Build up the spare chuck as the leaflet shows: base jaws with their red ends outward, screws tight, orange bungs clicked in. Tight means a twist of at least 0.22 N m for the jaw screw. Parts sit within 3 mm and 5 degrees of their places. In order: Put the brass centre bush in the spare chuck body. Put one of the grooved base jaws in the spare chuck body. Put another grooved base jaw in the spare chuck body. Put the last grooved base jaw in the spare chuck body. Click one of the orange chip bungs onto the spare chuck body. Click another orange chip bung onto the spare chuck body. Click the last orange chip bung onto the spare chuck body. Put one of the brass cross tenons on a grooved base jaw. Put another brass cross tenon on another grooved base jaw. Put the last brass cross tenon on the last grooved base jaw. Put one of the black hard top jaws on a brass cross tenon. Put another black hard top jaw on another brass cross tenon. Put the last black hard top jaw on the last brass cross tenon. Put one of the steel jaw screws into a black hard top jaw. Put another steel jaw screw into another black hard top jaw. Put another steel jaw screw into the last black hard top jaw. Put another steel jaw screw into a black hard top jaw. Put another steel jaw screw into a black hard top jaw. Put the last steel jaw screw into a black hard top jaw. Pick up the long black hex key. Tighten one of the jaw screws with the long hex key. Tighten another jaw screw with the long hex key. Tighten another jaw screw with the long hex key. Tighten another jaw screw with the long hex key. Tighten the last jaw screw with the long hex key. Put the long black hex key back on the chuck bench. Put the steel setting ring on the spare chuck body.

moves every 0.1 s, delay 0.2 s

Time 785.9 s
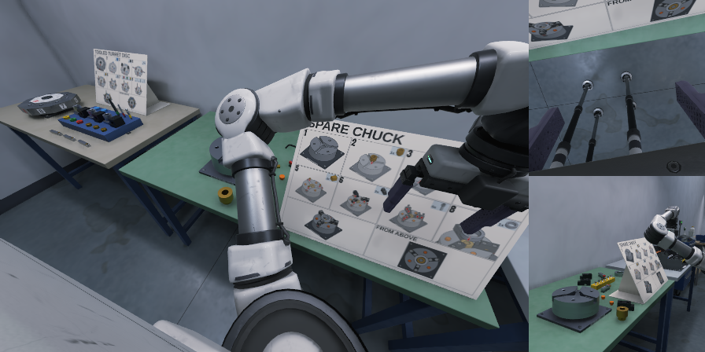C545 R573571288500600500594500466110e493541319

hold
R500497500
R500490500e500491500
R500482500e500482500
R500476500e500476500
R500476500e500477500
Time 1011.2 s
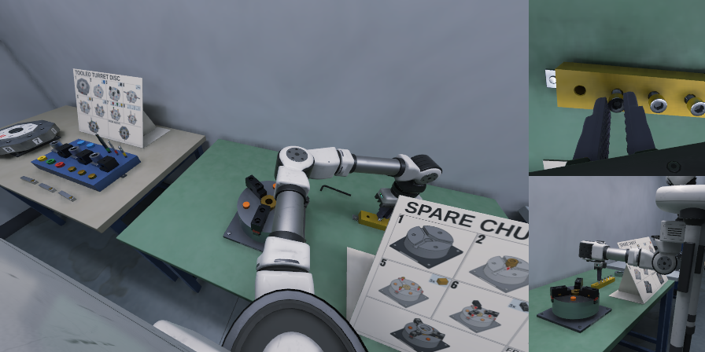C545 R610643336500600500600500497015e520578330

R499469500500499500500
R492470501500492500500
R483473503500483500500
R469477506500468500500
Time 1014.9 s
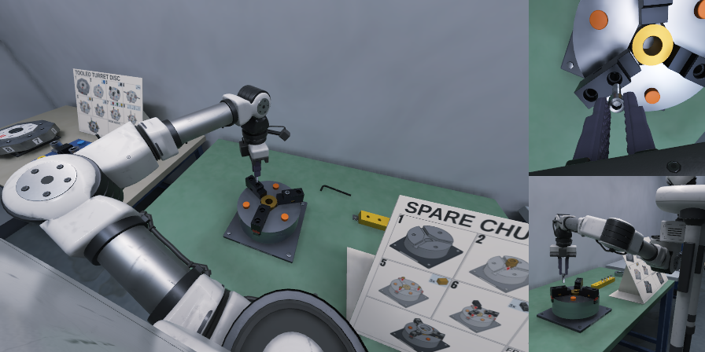C545 R495604351500600500530500405015e435550283

R501509501
hold
R500502501
hold
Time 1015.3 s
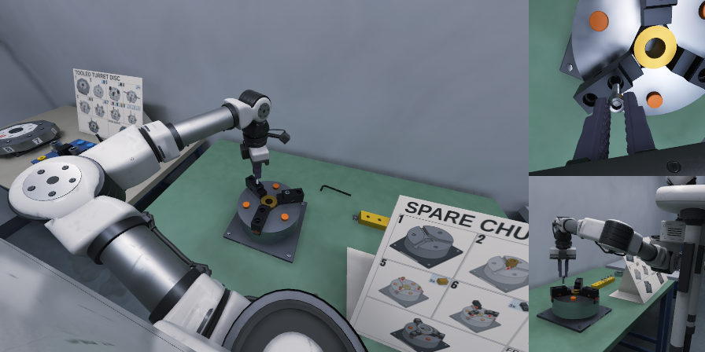C545 R495607352500600500530500405015e435551283

hold
R500501500
R500503500500500499500
R500506500
R499508500
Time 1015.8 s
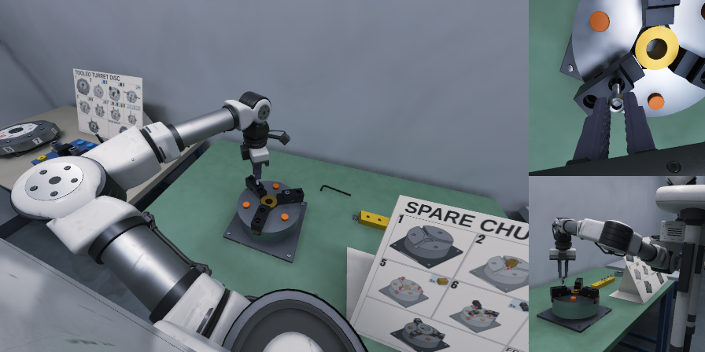C545 R495607352500600500530500405015e435552284

R500509499
R500509499
hold
hold
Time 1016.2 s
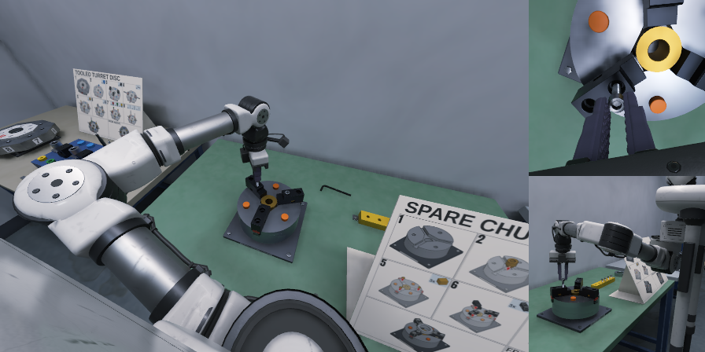C545 R495610352501600500530500405015e434553284

hold
R500504500
R500509501
R500514500
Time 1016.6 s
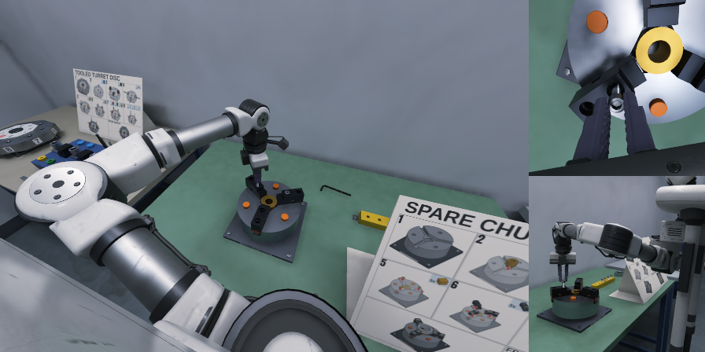C545 R495612352501600500530500405015e434554284

R500515500
R500512500
R500507500
hold
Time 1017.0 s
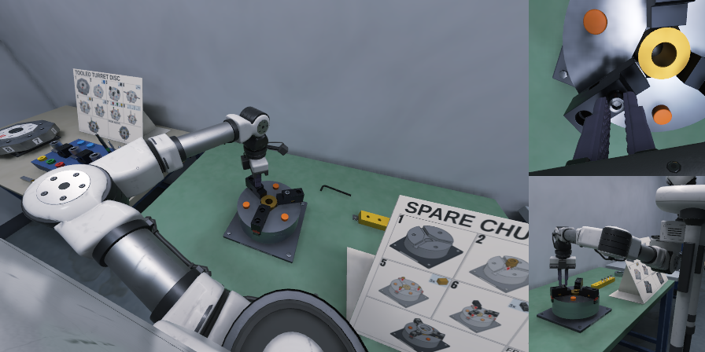C545 R495617352501600500530500405015e434556284

R500501500
hold
hold
R500501500500516500500
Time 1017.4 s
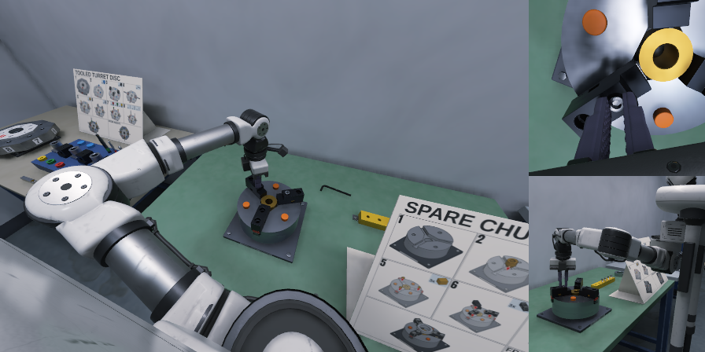C545 R495618352501600500530500405013e434557284

R499501500500534500500
R499501501500548500500e497516503
R499501501500554500500
R500501501500558501500
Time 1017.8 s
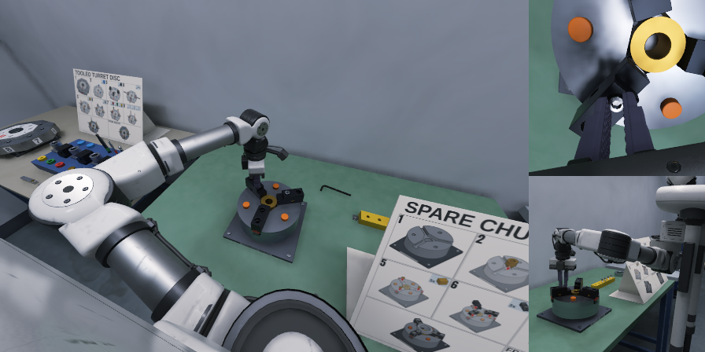C545 R495618352501600500500500400013e433558284

R500501501500559500500
R500501501500560500500
R500501501501559500500
R500501501501559500500
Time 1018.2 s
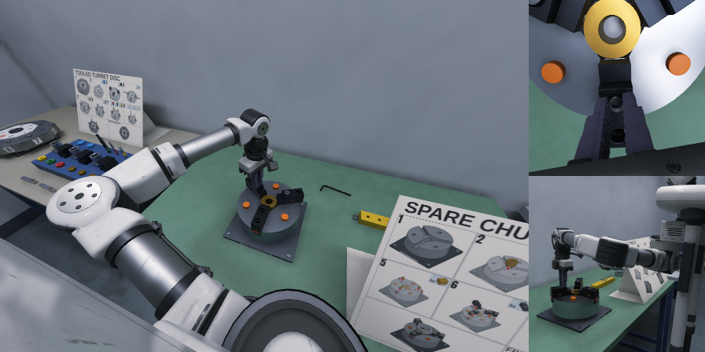C545 R495618352501600499427500431013e433564286

R500501501500559500500
R500501501500560500500
R501501501500560500500
R501501500500560500500e500513503
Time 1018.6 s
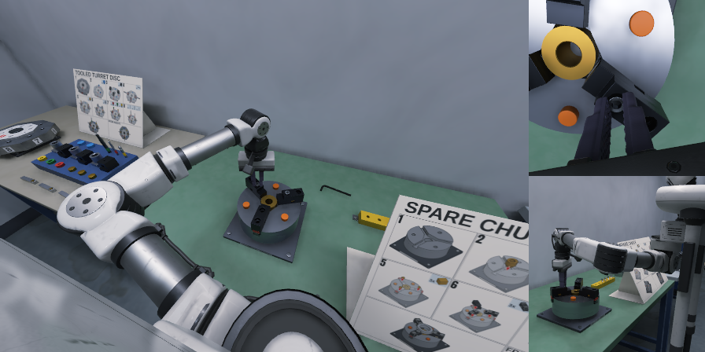C545 R495619352500600499400500508013e432568287

R501501500500559500500
R500501500500559499500
R500501500500559500500
R500501500500560500500e499499499
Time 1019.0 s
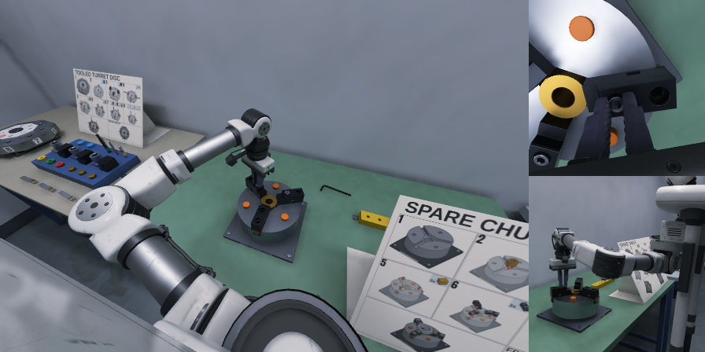C545 R496618352500600499440500580013e433572288

R500501500500560500500e500491498
R500501499500559500500
R500501499500559500500
R500501499500559500500
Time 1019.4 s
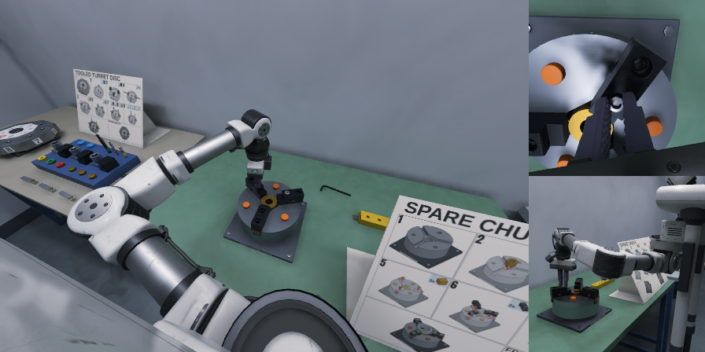C545 R496618352500600500520500598013e432572288

R500501500500559500500
R500501500500559500500e500498500
R499501500500559500500e499490497
R499501500500559500500
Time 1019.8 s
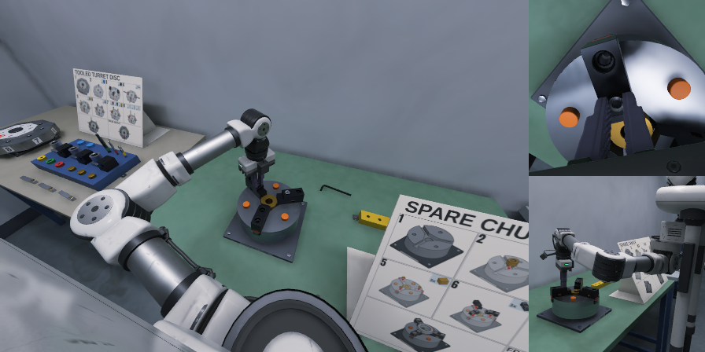C545 R496618352500600500586500551013e432574288

R499501500500558500500
R499501500500552500500
R499501500501542500500
R500501500501525500500
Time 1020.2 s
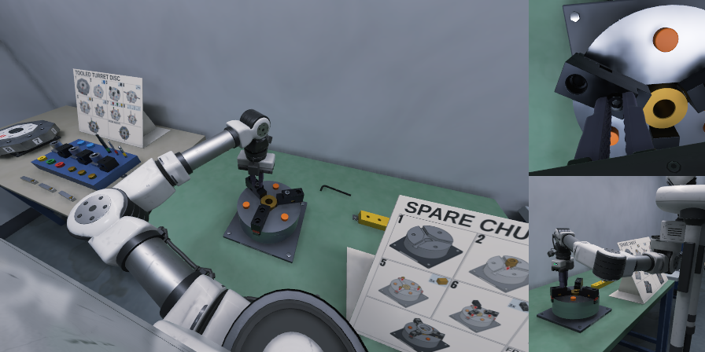C545 R495619352500600500596500471013e432573287

R500501500500510500500
hold
hold
R500499500
